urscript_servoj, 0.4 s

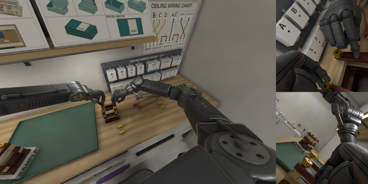R joints 60 40 -72 79 143 -57 -87, 517 -55 115, -4 60 -80, -5 80 60, 0, tips 17 37 67, 14 42 105, 5 37 62, -9 33 56, -18 32 50. L joints 106 24 -122 95 80 -31 38, 559 15 124, 0 0 -100, -74 68 0, 9, tips 12 -26 105, 20 -48 105, 5 -48 106, -9 -33 54, -18 -33 49. Torso joints 716. Base. Head -25 44. Camera 123 -34 571, 65 -30 -69, -42 -91 0
servoj([1.0506, 0.6994, -1.2538, 1.3736, 2.5041, -0.9966, -1.5232]) # right
rq_move(255) # right
set_thumb([0.017, 0.037, 0.067]) # right
set_index([0.014, 0.042, 0.105]) # right
set_middle([0.005, 0.037, 0.062]) # right
set_ring([-0.009, 0.033, 0.056]) # right
set_little([-0.018, 0.032, 0.050]) # right
servoj([1.8511, 0.4185, -2.1378, 1.6529, 1.3934, -0.5411, 0.6598]) # left
rq_move(226) # left
set_thumb([0.012, -0.026, 0.105]) # left
set_index([0.020, -0.048, 0.105]) # left
set_middle([0.005, -0.048, 0.106]) # left
set_ring([-0.009, -0.033, 0.054]) # left
set_little([-0.018, -0.033, 0.049]) # left
set_torso([0.716])
set_base([0.000, 0.000, 0.0000])
set_head([-0.4355, 0.7665])

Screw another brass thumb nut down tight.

servoj([1.0399, 0.6877, -1.2656, 1.3481, 2.4902, -0.9989, -1.5380]) # right
set_index([0.022, 0.014, 0.088]) # right
set_middle([0.005, 0.036, 0.063]) # right
set_ring([-0.008, 0.033, 0.056]) # right
servoj([1.8486, 0.4138, -2.1358, 1.6417, 1.4070, -0.5420, 0.6464]) # left
rq_move(255) # left
set_thumb([0.017, -0.058, 0.089]) # left
set_index([0.017, -0.034, 0.098]) # left
set_middle([0.004, -0.032, 0.096]) # left
set_ring([-0.009, -0.033, 0.051]) # left
set_little([-0.017, -0.033, 0.046]) # left
set_torso([0.715])
set_base([0.000, 0.000, 0.0001])
